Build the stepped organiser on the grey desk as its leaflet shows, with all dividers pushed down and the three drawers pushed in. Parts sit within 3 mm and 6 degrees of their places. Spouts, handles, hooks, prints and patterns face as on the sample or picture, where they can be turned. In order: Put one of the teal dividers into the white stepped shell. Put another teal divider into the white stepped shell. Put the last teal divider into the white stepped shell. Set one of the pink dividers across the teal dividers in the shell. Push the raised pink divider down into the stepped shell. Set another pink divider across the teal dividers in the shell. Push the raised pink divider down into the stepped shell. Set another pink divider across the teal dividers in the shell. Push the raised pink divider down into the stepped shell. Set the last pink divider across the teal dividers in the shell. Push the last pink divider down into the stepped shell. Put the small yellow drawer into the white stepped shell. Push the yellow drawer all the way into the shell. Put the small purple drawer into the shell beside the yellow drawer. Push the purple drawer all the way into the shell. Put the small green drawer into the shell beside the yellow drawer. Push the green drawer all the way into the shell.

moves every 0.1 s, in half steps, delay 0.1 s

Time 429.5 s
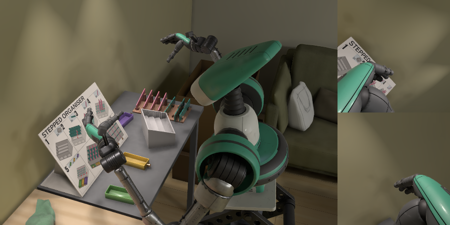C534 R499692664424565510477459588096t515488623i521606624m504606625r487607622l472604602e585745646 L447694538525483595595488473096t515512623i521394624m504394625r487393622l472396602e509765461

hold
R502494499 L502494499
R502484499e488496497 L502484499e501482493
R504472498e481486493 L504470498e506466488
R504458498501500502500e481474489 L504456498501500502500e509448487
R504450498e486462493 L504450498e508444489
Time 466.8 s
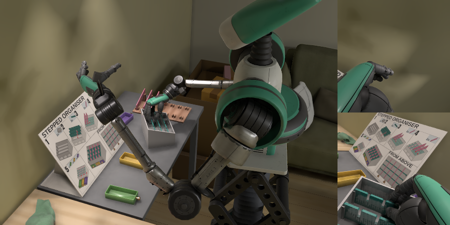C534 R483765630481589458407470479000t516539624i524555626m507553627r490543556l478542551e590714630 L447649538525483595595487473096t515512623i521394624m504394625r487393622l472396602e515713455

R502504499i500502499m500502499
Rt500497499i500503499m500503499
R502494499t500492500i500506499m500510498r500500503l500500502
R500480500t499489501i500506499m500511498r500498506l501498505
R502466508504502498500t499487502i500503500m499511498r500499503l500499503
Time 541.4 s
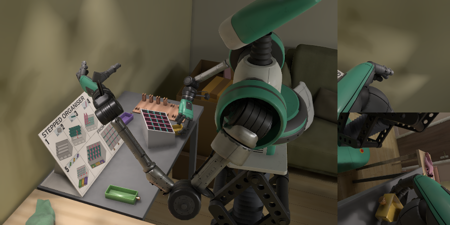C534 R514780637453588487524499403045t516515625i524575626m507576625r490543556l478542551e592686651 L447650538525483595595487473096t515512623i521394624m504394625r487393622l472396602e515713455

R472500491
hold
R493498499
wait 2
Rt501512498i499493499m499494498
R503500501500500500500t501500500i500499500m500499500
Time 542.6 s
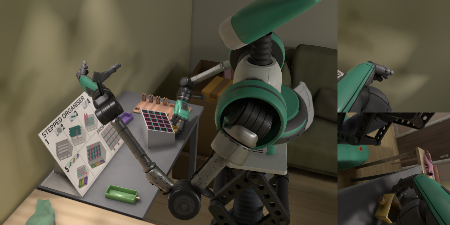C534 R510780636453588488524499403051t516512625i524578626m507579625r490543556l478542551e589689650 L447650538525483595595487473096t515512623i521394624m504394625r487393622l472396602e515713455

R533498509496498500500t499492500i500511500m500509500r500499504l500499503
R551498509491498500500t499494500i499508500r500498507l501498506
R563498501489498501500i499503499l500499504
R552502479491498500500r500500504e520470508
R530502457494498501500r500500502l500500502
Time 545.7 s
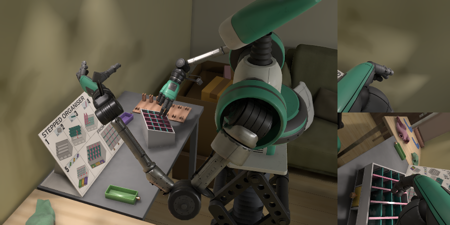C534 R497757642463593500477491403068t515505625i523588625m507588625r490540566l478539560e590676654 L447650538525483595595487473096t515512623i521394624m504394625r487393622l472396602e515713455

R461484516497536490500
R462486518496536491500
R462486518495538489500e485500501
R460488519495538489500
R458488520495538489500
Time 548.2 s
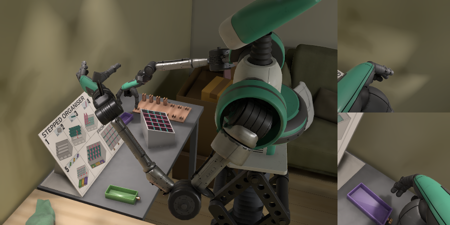C534 R452764664494599485405499532068t515505625i523588625m507588625r490540566l478539560e556694642 L447650538525483595595487473096t515512623i521394624m504394625r487393622l472396602e515713455

R495530503495522503500
R498528501
R501518502
R499506498500500500500
hold
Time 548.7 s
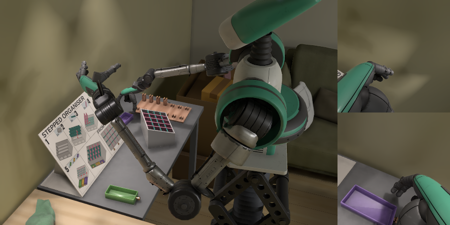C534 R451771665490598481411500546068t515505625i523588625m507588625r490540566l478539560e553697638 L447650538525483595595487473096t515512623i521394624m504394625r487393622l472396602e515713455

hold
hold
R504510505503502501500
R506522508505504502500
R507534505
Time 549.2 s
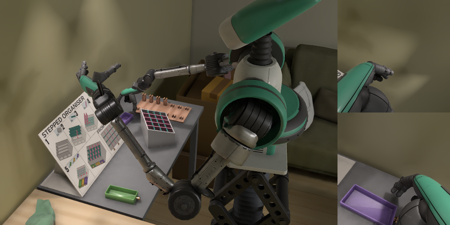C534 R451773666489598483412499548068t515505625i523588625m507588625r490540566l478539560e553698638 L447650538525483595595487473096t515512623i521394624m504394625r487393622l472396602e515713455

R504536503
R502534499
R500526500
R500516500
hold
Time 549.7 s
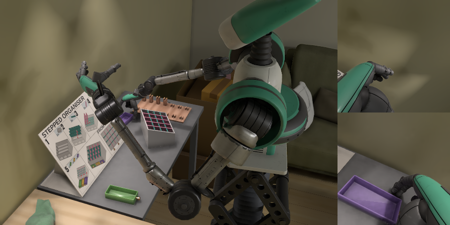C534 R451781666489598484412498548068t515505625i523588625m507588625r490540566l478539560e550700634 L447650538525483595595487473096t515512623i521394624m504394625r487393622l472396602e515713455

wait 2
Rt500504500i500494500m499495500
hold
Ri500494500m500495500
Rt500504500i500495500m500495500
Rt500504500i500495500m500495500
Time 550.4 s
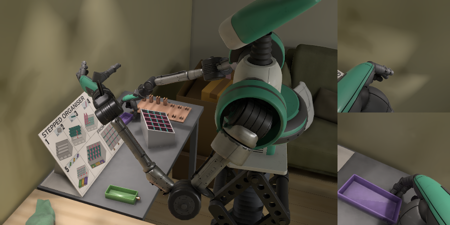C534 R451781666489598484412498548058t515509625i523582625m506583625r490540566l478539560e550700634 L447650538525483595595487473096t515512623i521394624m504394625r487393622l472396602e515713455

Rt500504500i500495500m500495500
Rt500504500i500495500m500495500
Rt500504500i500495500m500495500
Rt500499500i501500500m500495500
Rt500501500m500499500
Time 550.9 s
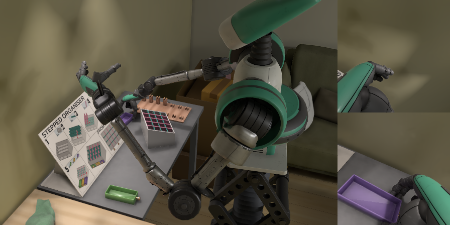C534 R451781666489598484412498548048t515513625i523576625m506576625r490540566l478539560e550700634 L447650538525483595595487473096t515512623i521394624m504394625r487393622l472396602e515713455

Rt501511499i500496500m500497499r500500499l501501499
Rt501521497i499491499m500493498r500500497l501500497
Rt502525495i499489498m500489496
Ri499489498r500500497l501500497
R500492500500502500500t502524495i499486497m499486496r500500497l501501497
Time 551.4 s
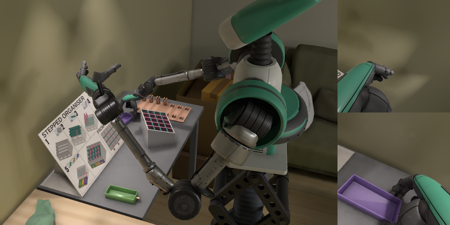C534 R451781666489598484412498548045t515515624i524576625m506575625r490540564l479539557e550700634 L447650538525483595595487473096t515512623i521394624m504394625r487393622l472396602e515713455

R497476499500504500500e510486517
R492450502502510499500m499487497r500500497l500500498
R487420504504518498500i498487498r500501497l500500498
R493398503504526498500
R508388503503530496500
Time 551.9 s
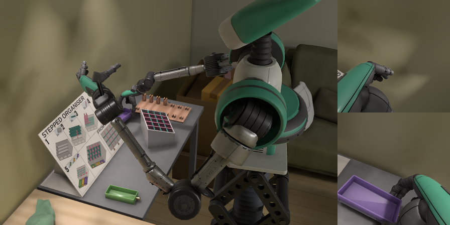C534 R450772666489598486416498554045t515515624i524575625m506574625r490540560l479540554e553697639 L447650538525483595595487473096t515512623i521394624m504394625r487393622l472396602e515713455

R535394499503532496500r500501498l500501498
R560404496503532496500
R587426492502532495500
R601446489501532493500t501525495r499501499l500501499
R611470487499532494500
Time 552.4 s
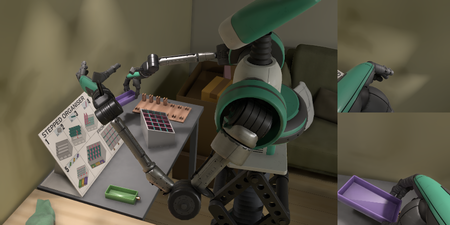C534 R460748666488599493433497575045t515515624i523575626m506574625r490541557l478541551e568688649 L447650538525483595595487473096t515512623i521394624m504394625r487393622l472396602e515713455

R617486484499532494500e574434529
R619498485499532494500r500502499
R619508485501532493500
R617518484500532491500
R617526484498532492500
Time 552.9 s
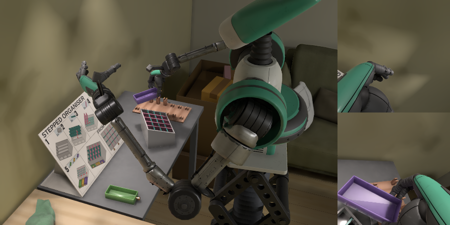C534 R492744662490600498459498591045t514515624i523575626m506574625r490543556l478542551e587669656 L447650538525483595595487473096t515512623i521394624m504394625r487393622l472396602e515713455

R614534483498532492500
R612542484498532492500
R609552481499528494500
R605560483497520495500
R592572483498510496500
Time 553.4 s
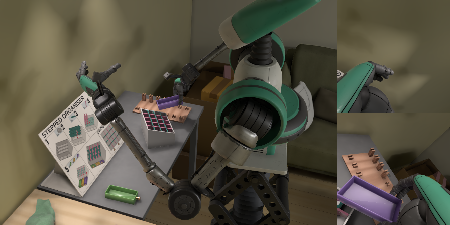C534 R516753658494600500481499598045t514515624i523575626m506574625r490543556l478542551e592659657 L447650538525483595595487473096t515512623i521394624m504394625r487393622l472396602e515713455

R575584484
R550584483499502498500
R519568489
R494544492
R481520493
